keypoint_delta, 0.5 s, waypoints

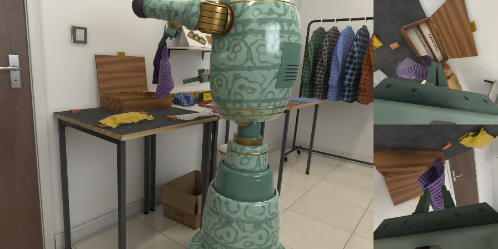R -4 117 1553, -96 26 2, -2 0 -100, 28. L -139 -68 1576, -50 77 40, -2 -47 88, 2. Base. Camera 1094, 1 22 98, 100 -4 0

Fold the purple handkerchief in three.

L510512492483473517470474508 B500500500
